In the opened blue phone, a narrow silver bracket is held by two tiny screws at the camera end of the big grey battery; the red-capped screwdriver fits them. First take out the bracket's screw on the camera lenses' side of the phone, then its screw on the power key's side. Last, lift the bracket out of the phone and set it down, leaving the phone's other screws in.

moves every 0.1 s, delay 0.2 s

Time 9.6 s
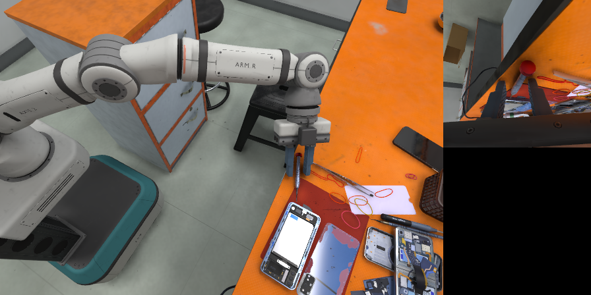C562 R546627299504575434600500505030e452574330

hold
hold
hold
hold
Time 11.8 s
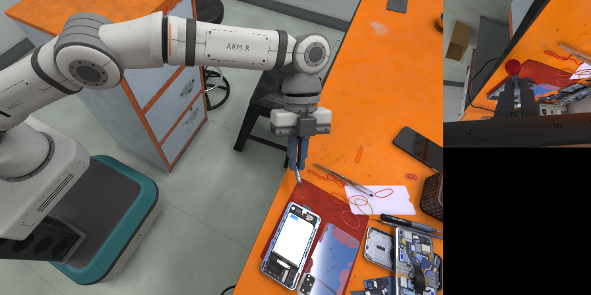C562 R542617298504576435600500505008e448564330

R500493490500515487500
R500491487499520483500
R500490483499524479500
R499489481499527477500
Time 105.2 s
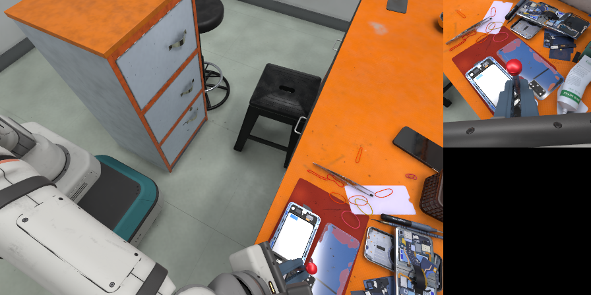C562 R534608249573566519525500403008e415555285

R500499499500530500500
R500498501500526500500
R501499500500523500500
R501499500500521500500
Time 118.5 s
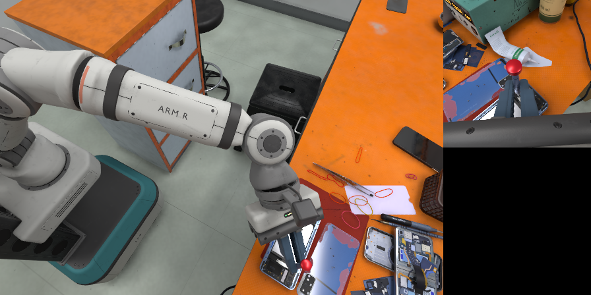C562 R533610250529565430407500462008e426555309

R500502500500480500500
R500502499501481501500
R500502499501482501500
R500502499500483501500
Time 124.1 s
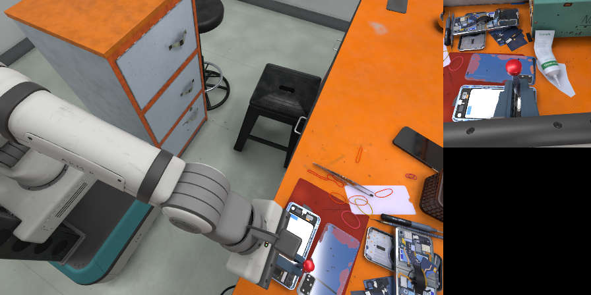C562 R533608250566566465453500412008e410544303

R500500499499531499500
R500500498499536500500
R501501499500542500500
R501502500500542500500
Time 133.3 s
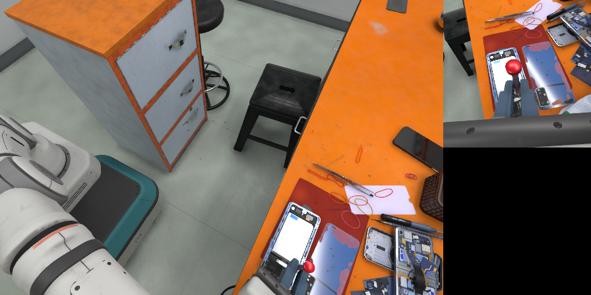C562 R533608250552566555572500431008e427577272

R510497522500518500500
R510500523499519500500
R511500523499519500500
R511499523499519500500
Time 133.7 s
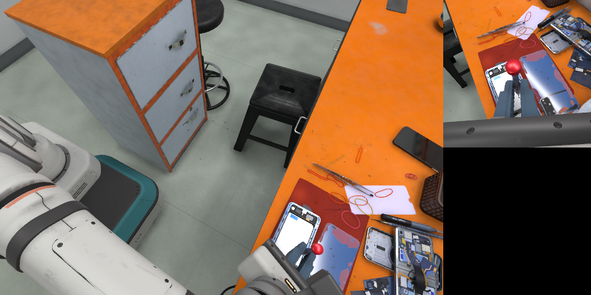C562 R537605257561565544558500419008e423564281

R510500522500519500500
R510500522500519500500
R510500522500519500500
R510500522500519500500
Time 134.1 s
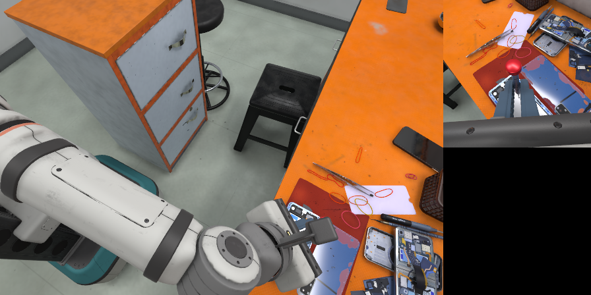C562 R542605267572566523531500405008e417551295

R509499522500519500500
R509499522499519500500
R510500523500519500500
R510499523500519499500
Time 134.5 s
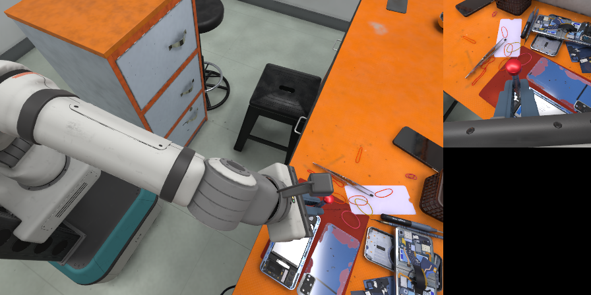C562 R546605276575566503504500400008e415547305

R509499523500519499500
R509499523500519500500
R509500522500520500500
R508500521500520500500
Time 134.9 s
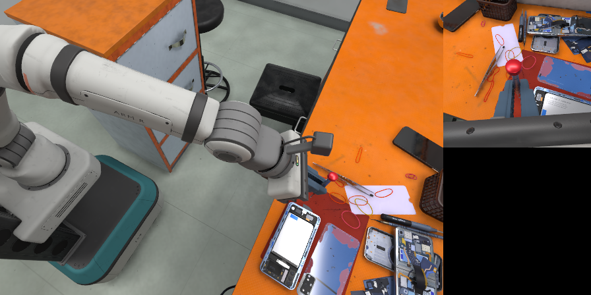C562 R550605285574566485480500402008e417547312

R507501519500518499500
R507503517500516499500
R505507512500511499500
R503510507500507500500
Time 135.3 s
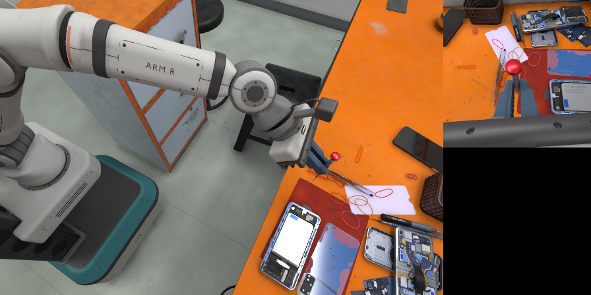C562 R553605294567566465454500411008e422550320

R501511502
R500510501
hold
R500502500
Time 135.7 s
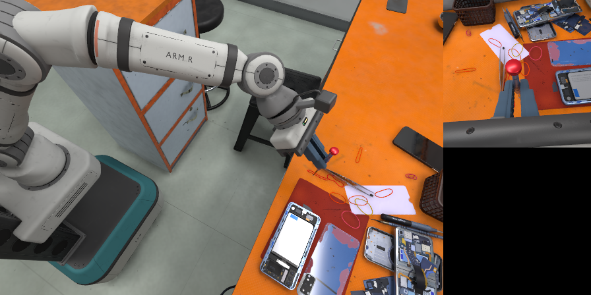C562 R555609297563566458444500417008e426553323

hold
R500500500
hold
hold
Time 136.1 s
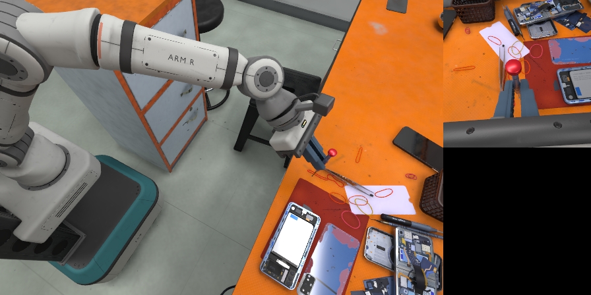C562 R555610297563566458444500417008e426554323

hold
hold
hold
hold
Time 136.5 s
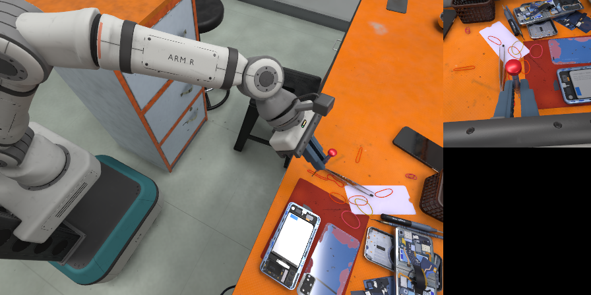C562 R555610297563566458444500417008e426554323

hold
hold
hold
hold
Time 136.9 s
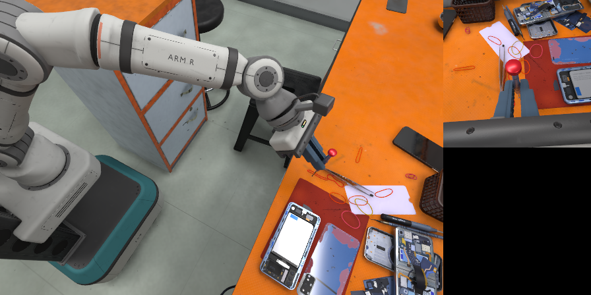C562 R555610297563566458444500417008e426554323

hold
hold
R499502500
R499505499
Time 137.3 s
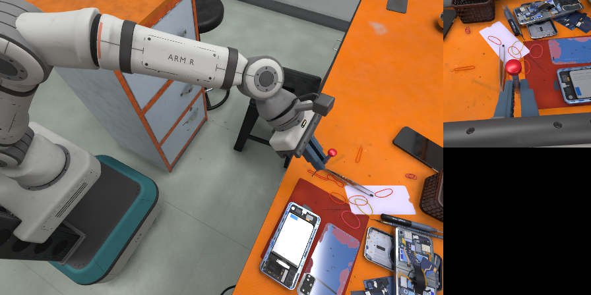C562 R555610297563566458444500417008e426554323

R499505498
R499503497
R498503497
R498502498
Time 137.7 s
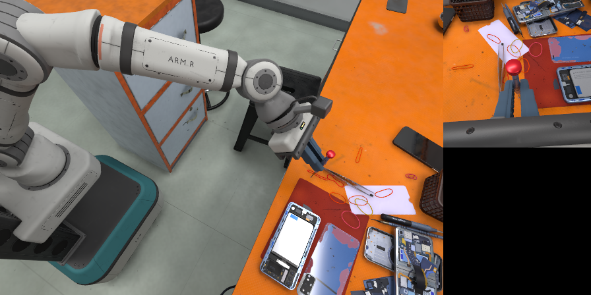C562 R554612297563565458444500417008e426553323

R499501499
R499501499
hold
hold
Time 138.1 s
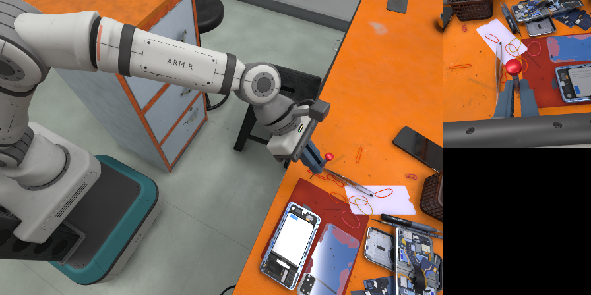C562 R554612296563565458445500417008e426553323

hold
R500499499
R499498498
R499498497
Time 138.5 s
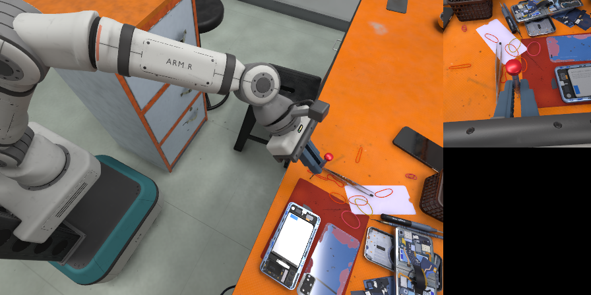C562 R554612296563565458445500417008e425553322

R498498497
R497499496
R496498494
R496499493
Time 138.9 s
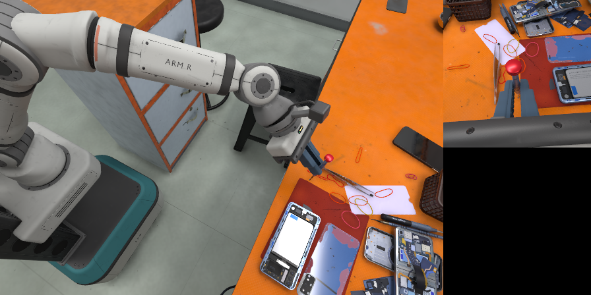C562 R553612295563566458444500417008e425552322

R496500493
R496498494
R496495495
R497495497
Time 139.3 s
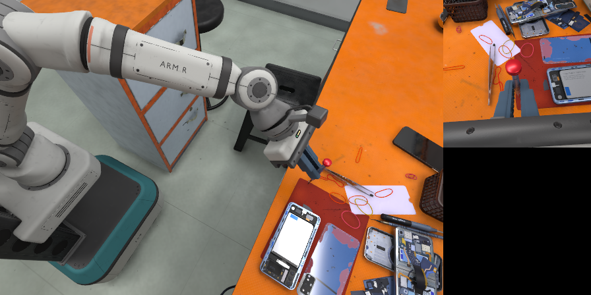C562 R552612293563566458444500417008e424551321

hold
hold
hold
R498494496500503500500
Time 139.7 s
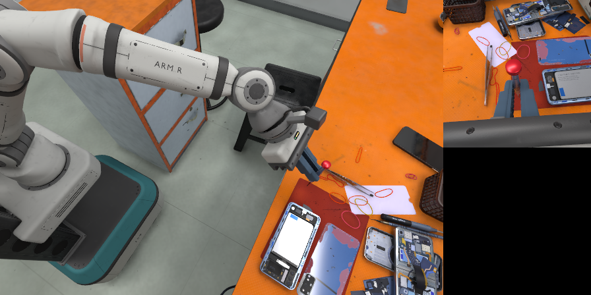C562 R550610291563566458444500417008e423550320

R496487491500507500500
R490486481500514500500
R484490472500521500500
R481494465500526500500
R480495464500528500500
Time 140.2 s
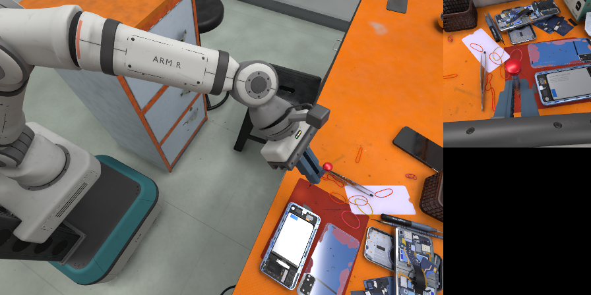C562 R547606286556566450433500425008e423551320

R480498463500529500500
R479500464500529500500
R479502464499528500500
R479503464499528500500
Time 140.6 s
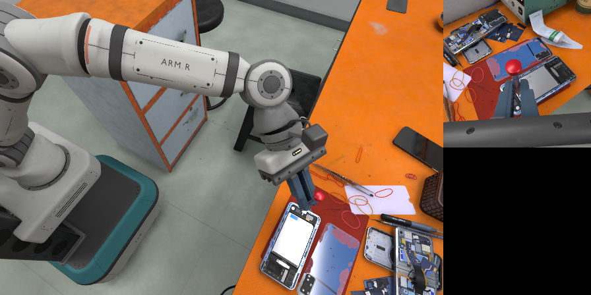C562 R539605271532566432409500457008e428556318

R481505466500526500500
R484507471500523500500
R489508481499515500500
R495509491499507500500
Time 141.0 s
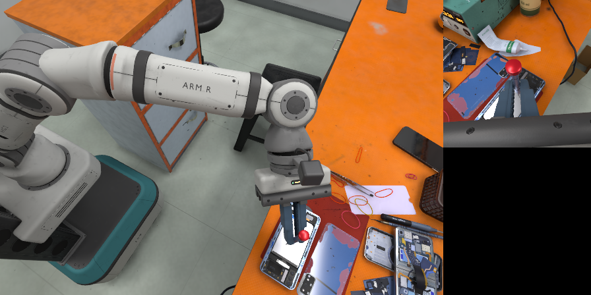C562 R531606258507566425400500491008e435563314

R498505497
hold
hold
hold
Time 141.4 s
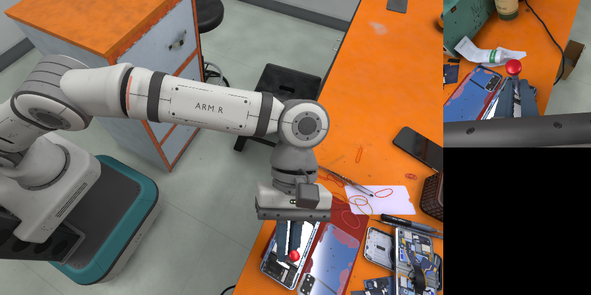C562 R528609253497566425400500505008e438569311

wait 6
R500502500
R500504500
R500504499
R500503499
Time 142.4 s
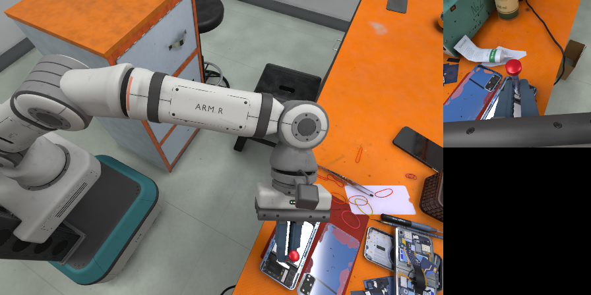C562 R528610253497566425400500505008e438569311

R500503499
hold
hold
R500503500500496501500
R500503500500490501500
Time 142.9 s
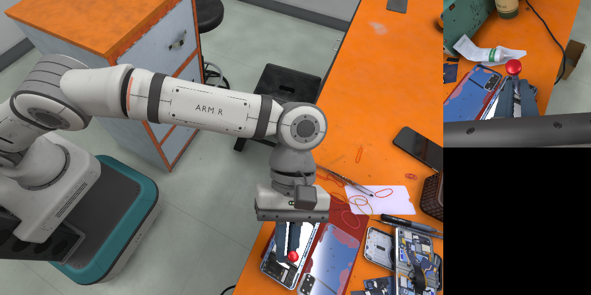C562 R528610253497565424400501505008e438569311

R500503500501487500500
R499503500501486500500
R500503500501486501500
R500503500501486501500
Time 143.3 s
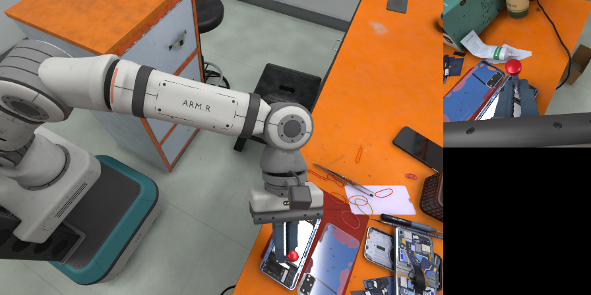C562 R528610253509565425401501489008e432560312

R500503500501485501500
R500503500501484501500
R500503500501483501500
R500502500501482501500
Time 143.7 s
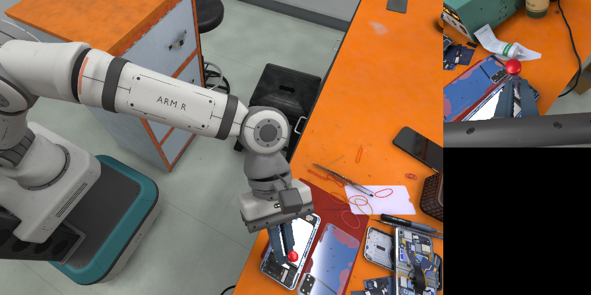C562 R528610253523565427404501471008e426555311

R500502500500481501500
R500502500500481501500
R499502500500480501500
R500502500501480501500
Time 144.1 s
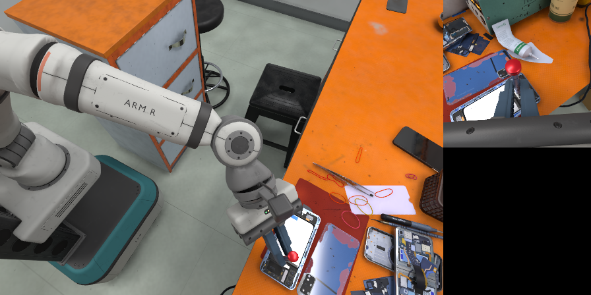C562 R529610253542565437417500444008e416546310

R500502500501482501500
R500502500500483501500
R500502500500485501500
R500502500500487501500
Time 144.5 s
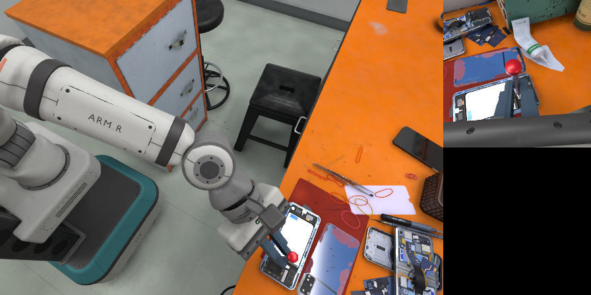C562 R529610252556565449432501427008e411543308

R500502500500489500500
R500503500500490500500
R500503500500493501500
hold
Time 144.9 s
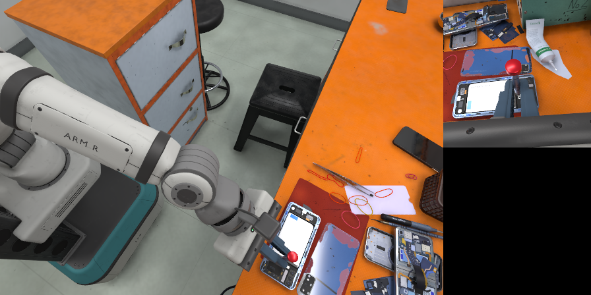C562 R529610253565565461448501415008e407541306

hold
hold
R500503500500496501500
R500503499500493501500
R500503499500491501500
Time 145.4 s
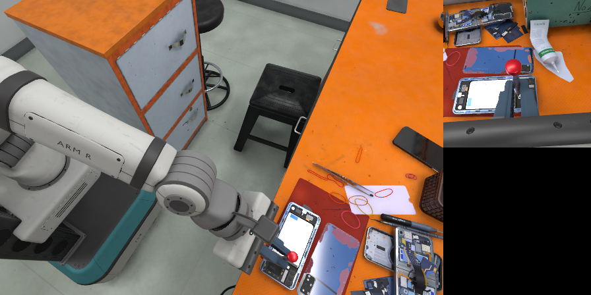C562 R529610253566565463451500413008e407541305

R500503499500491501500
R500503499500491501500
R500503500500491501500
R500503500500490501500
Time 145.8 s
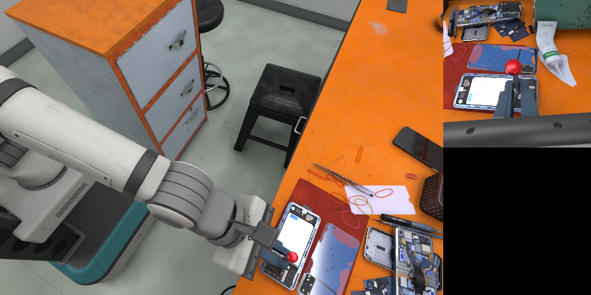C562 R529610252570565470461500408008e406541303

R500503500500490501500
R500503500500490501500
R500503500500490501500
R500503499500488501500
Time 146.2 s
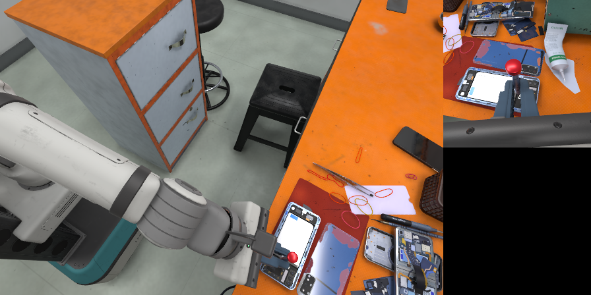C562 R529610253573565482475500403008e405542301

R500503499500487501500
R500503499500486501500
R501503500499484501500
R501503500499482500500
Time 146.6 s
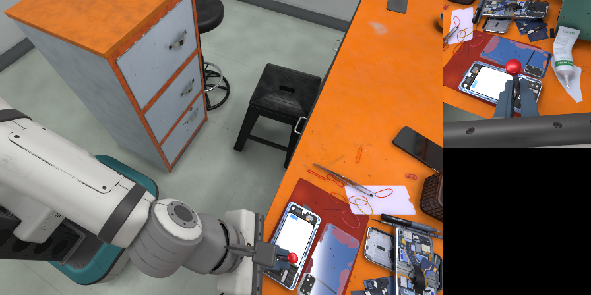C562 R529610252575565493490501401008e406543298

R500503500500481500500
R500503500500481500500
R501503500500481501500
R501503500500482501500
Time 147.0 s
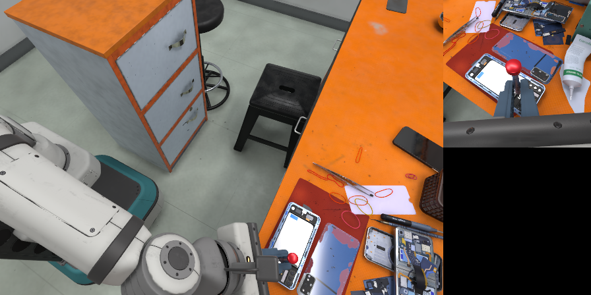C562 R529610252575565513517500402008e409547291

R501503500500483501500
R500503500499484500500
R500503500499484500500
R500503500499485500500
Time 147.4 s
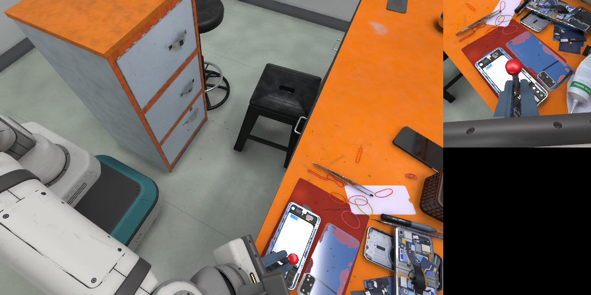C562 R529610252570565530539501408008e412552286

R501503500500486501500
R501503500500486501500
R501503500500486500500
R500503501500487500500
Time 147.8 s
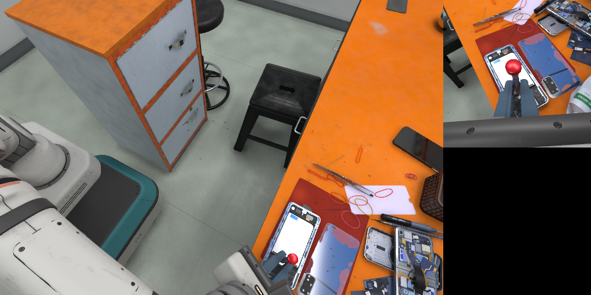C562 R529610252562565544557500418008e417559281

R500503501499489500500
R500503501499493500500
hold
hold
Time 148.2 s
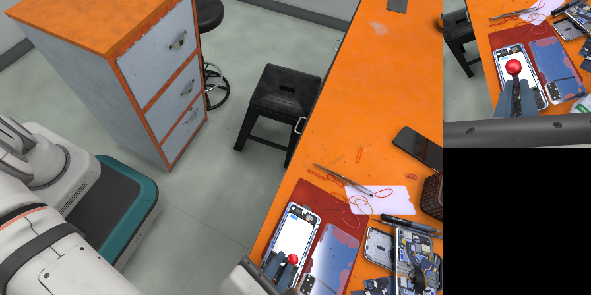C562 R528610253553565555572500431008e422568275

R501500500
R501497500
hold
hold
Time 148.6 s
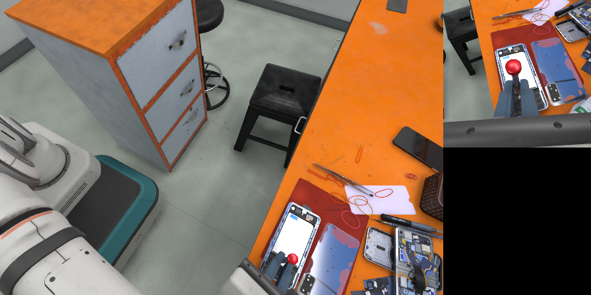C562 R529610252552565555573500432008e423569275

hold
hold
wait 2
R501498501501515500500
R501497501500530500500
